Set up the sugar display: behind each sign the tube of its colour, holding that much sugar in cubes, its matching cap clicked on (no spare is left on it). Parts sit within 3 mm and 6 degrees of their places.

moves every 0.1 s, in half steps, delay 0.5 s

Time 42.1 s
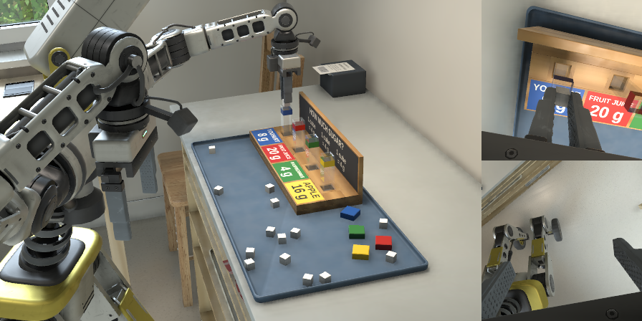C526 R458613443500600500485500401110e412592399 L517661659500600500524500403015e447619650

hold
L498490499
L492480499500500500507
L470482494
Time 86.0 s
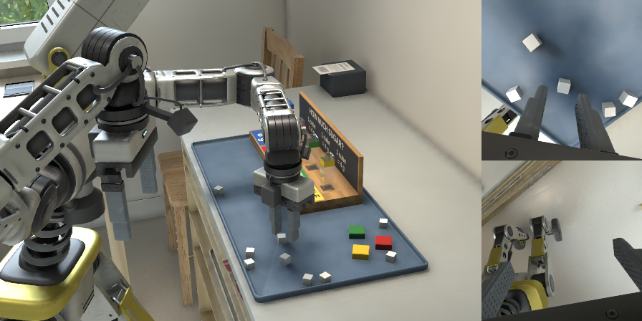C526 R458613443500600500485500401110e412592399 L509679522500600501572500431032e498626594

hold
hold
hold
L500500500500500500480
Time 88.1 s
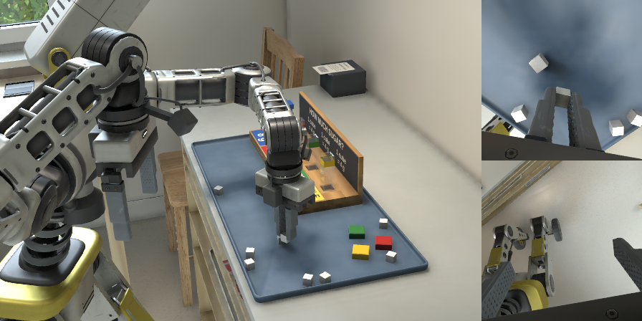C526 R458613443500600500485500401110e412592399 L510680529501600500572500431015e496627600

L513472601502520501500
L513472601502520501500
L513472603500520500500e444484555
L513470603500520500500
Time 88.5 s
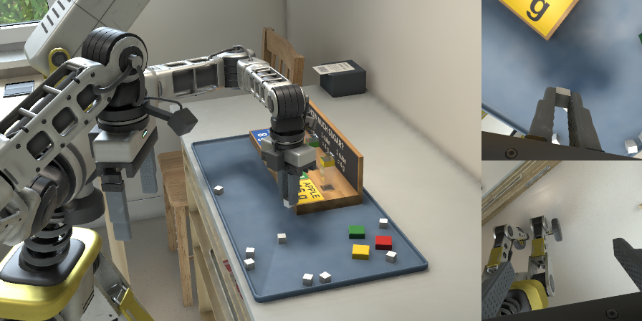C526 R458613443500600500485500401110e412592399 L513673554500600500565500424015e488624618

L513470603500520500500
L513472601503520499500
L513474601503520499500
L513476603500520500500
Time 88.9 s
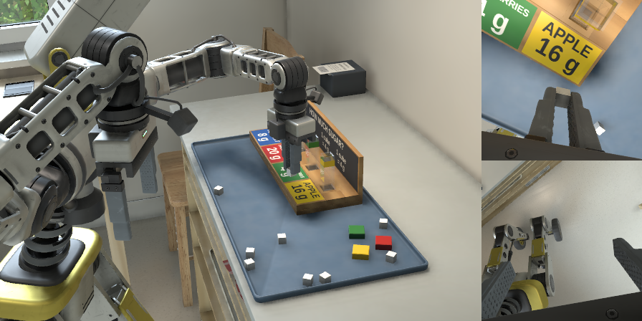C526 R458613443500600500485500401110e412592399 L516667576500600500552500415015e476621633

L513482601500518500500
L512488599502516501500
L512498594502512501500
L512508590500510500500
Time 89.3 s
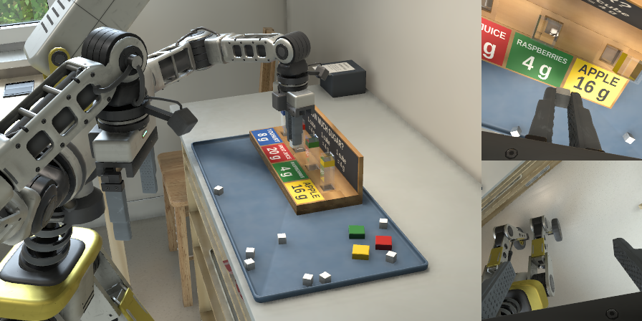C526 R458613443500600500485500401110e412592399 L518661595500600500541499409015e464619642

L509510571
L506508548
L503504523
hold
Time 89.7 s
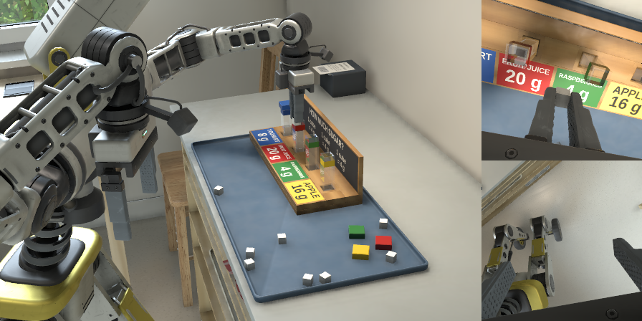C526 R458613443500600500485500401110e412592399 L521657617500600500529500404015e457619646

hold
hold
L501504498
L501510498
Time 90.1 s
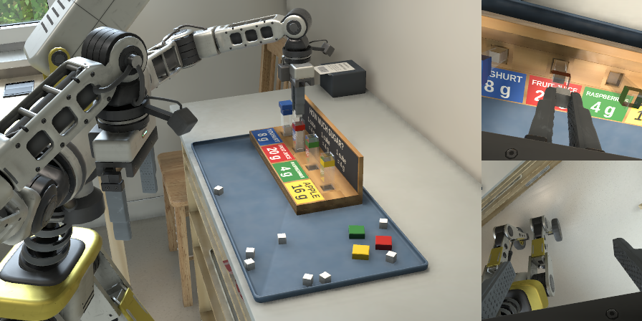C526 R458613443500600500485500401110e412592399 L523658633500600499524499403015e454619647

L501520498
L500526500500500500510
L500518500
L500506500
L500500500
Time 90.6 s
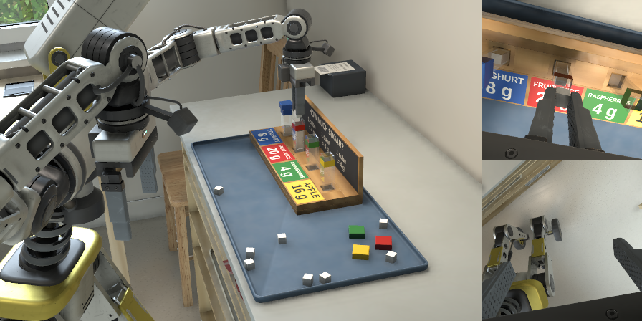C526 R458613443500600500485500401110e412592399 L523659633500600500524500403015e454619647

hold
hold
L501490498
L504482491500500500517
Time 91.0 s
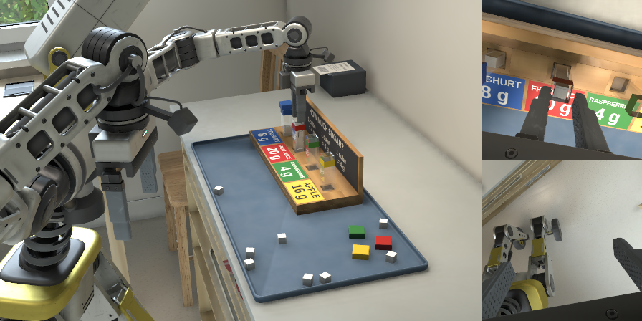C526 R458613443500600500485500401110e412592399 L523663633500600500524500403025e454620647

L511482470
Re500500500 L517490449e527492488
L525494426500502500500
L532494409500506500500
L536498400500510500500
L537500398500512500500
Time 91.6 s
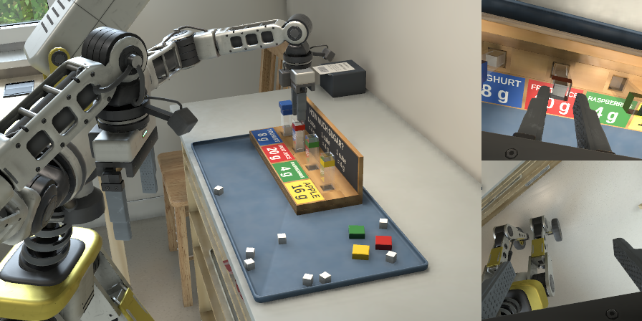C526 R458613443500600500485500401110e412592399 L524661633500600500524500403042e454620647

L534500399500514500500
L534500399500516500500e559492449
L536500400498516499500
L537500398498514499500
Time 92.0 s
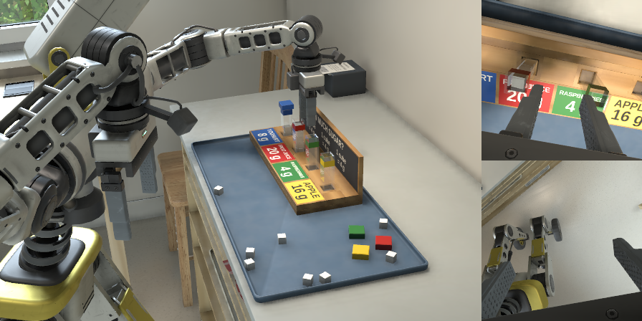C526 R458613443500600500485500401110e412592399 L529659618500600500522500403042e463619643

L535502397500514500500
L534502399501516498500
L536504400501516498500
L536506400498516499500
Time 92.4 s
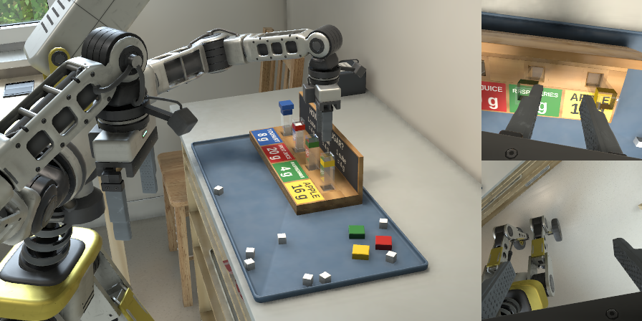C526 R458613443500600500485500401110e412592399 L535659599500600500514500401042e476618633

L534510399498516499500
L535516402500514500500e531494407
L534524404500512500500
L533534407499510497500
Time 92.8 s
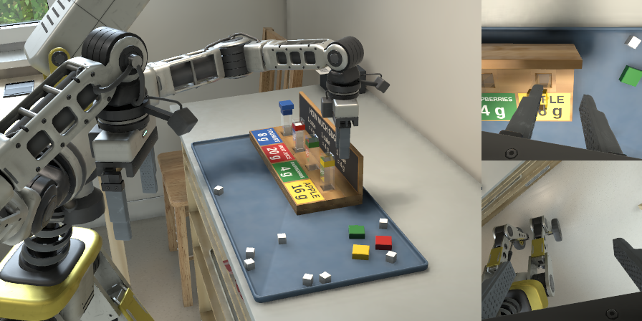C526 R458613443500600500485500401110e412592399 L544660574500600500501500400042e488618618

L527558422501506498500
L521578440500504500500
L514592462
L509590480
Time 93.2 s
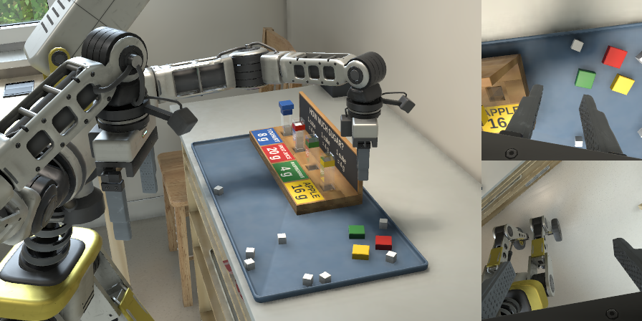C526 R458613443500600500485500401110e412592399 L552662552499600500490500401042e497617598

L505572493
L501550498
L500526500
hold
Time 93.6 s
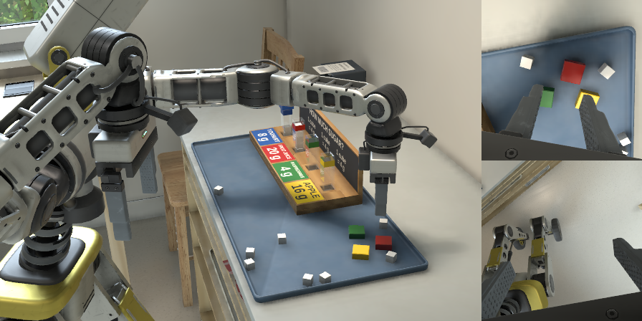C526 R458613443500600500485500401110e412592399 L558673535499600500484500401042e500622578

hold
L500498500500500500476
hold
hold
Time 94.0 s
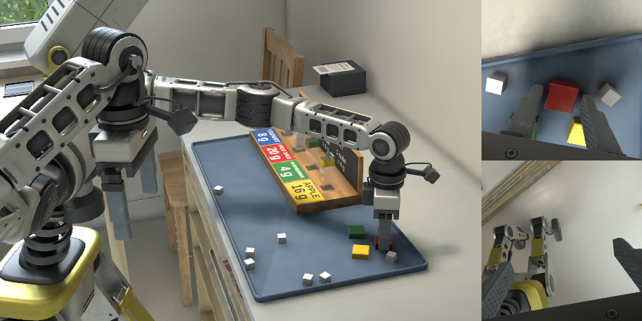C526 R458613443500600500485500401110e412592399 L559688533500600500484500401042e499629573

L500500500
hold
hold
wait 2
L498482504
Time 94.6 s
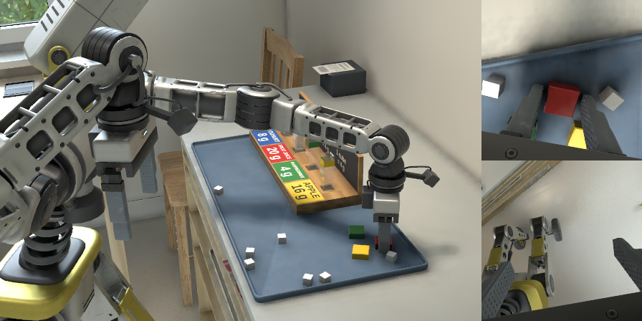C526 R458613443500600500485500401110e412592399 L559690532500600500484500401034e499630572

L495460511
L490438533e501468559
L482426553500498500500e501462581
L476422568500494500500
L473424573500492500500
L471432583499488502500
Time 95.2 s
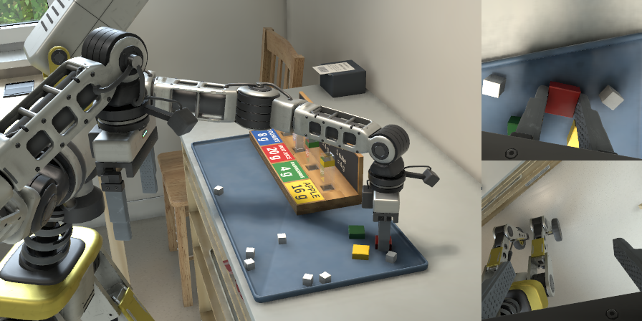C526 R458613443500600500485500401110e412592399 L559690533500600500484500401031e499629573

L470442591501486503500
L467456597501486503500
L465468598500484500500e461486588
L463482602500484500500
